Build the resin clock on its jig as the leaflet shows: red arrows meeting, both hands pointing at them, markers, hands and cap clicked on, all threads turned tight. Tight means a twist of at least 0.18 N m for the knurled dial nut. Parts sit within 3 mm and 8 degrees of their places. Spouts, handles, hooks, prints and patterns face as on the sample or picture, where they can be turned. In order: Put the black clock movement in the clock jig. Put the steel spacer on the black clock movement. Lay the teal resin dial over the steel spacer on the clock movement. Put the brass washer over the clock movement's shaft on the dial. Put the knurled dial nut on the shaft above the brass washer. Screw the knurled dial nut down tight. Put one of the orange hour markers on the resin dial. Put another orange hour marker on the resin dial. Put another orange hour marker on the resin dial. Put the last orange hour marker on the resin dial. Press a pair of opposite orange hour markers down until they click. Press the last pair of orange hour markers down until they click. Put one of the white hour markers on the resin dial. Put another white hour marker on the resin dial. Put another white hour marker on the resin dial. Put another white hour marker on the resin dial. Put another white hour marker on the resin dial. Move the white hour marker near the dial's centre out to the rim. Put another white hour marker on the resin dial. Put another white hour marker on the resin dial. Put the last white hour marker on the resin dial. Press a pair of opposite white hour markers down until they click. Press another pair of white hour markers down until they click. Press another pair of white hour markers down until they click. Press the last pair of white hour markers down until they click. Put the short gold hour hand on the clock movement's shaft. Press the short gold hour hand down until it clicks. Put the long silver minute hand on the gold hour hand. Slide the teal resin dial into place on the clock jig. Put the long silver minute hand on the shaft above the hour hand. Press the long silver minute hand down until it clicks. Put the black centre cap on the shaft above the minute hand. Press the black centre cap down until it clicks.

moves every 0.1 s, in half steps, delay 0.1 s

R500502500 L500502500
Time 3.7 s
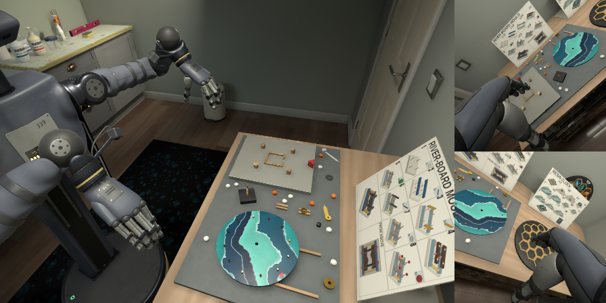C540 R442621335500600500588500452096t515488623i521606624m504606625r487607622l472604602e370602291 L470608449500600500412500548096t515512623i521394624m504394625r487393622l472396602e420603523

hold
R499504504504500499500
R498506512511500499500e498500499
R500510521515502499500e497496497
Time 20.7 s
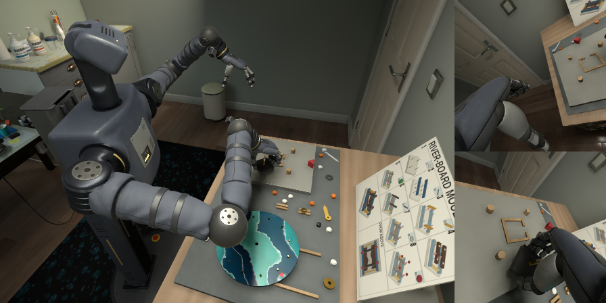C540 R525663429500600500592500540053t515513624i521582625m504581625r487580621l472578609e490624339 L504621505500600500400500504096t515512623i521394624m504394625r487393622l472396602e426618548

R519500531501538498500t501511499i500494500
R519502531499538497500t500511499
R517502531498538499500t500512499
R517504531500536500500e502496566
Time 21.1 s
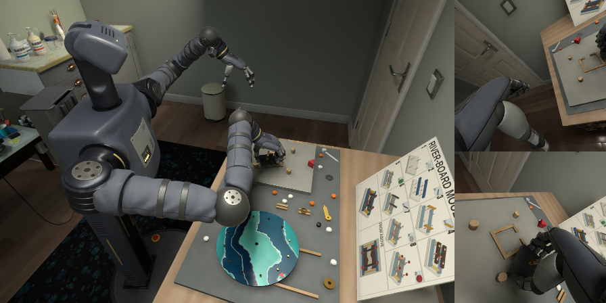C540 R530663436500600500599500512053t515513624i521582626m504581625r487580622l472578609e492624353 L504621505500600500400500504096t515512623i521394624m504394625r487393622l472396602e426618548

R519504531500536500500e501484563
R520508530500538500500e500472565
R518510529501538498500e498470566
R517514531501536498500e492476569
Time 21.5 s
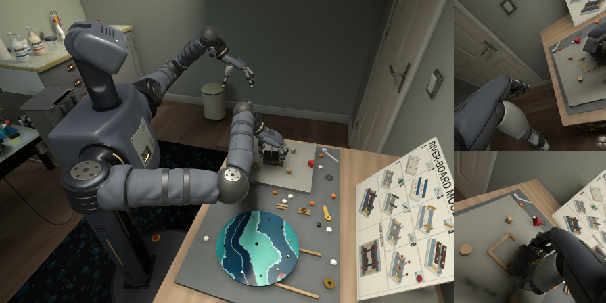C540 R534664441500600500599500488053t515513624i521582626m504581625r487580622l472578609e492621363 L504621505500600500400500504096t515512623i521394624m504394625r487393622l472396602e426618548

R517518531500534500500t499511499m501496499e487488574
R517526526500522500500
R512530521
R505522510
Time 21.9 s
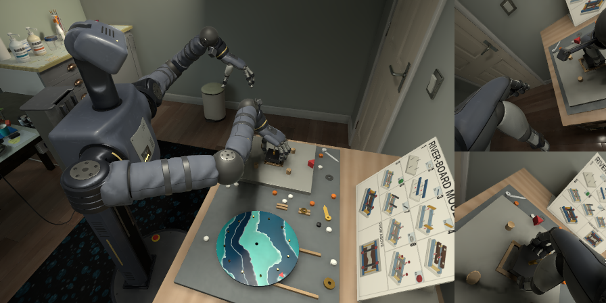C540 R538669448500600500595500468053t515513624i521582626m504581625r487580622l472578609e489619378 L504621505500600500400500504096t515512623i521394624m504394625r487393622l472396602e426618548

R499508502
hold
hold
hold
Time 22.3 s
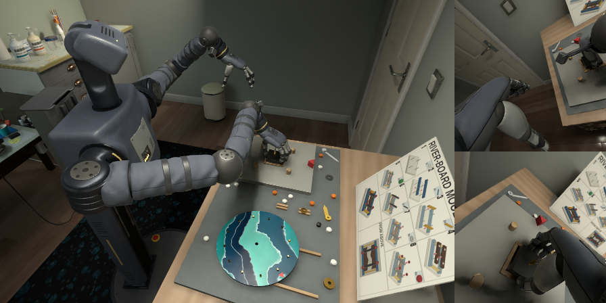C540 R539670449500600500595500469053t515513624i521581626m504581625r487580622l472578609e489619378 L504621505500600500400500504096t515512623i521394624m504394625r487393622l472396602e426618548

R498502499500502500500
R498502499500500500500
R499506502500494500500
R501510503
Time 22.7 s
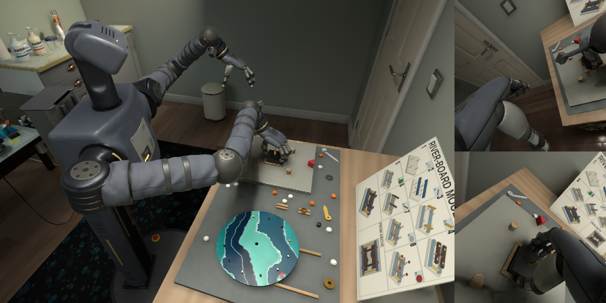C540 R539671449500600500595500470053t515513624i521581626m504581625r487580621l472578609e489619378 L504621505500600500400500504096t515512623i521394624m504394625r487393622l472396602e426618548

R500514500500496500500
R498512499
hold
Rt501512499
